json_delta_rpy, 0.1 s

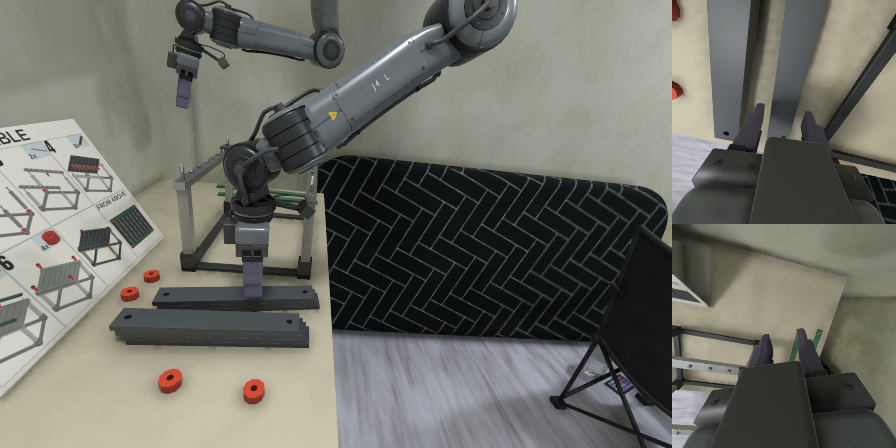R 373 -312 302, 20 -10 -98, -1 -100 10, 36. L 292 233 57, -1 0 -100, -27 -96 0, 54. Base. Camera 393 688 381, -44 -80 -40, -89 44 12

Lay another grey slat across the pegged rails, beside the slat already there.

{"left": {"position": {"x": 1.0, "y": -0.7, "z": -5.7}}}
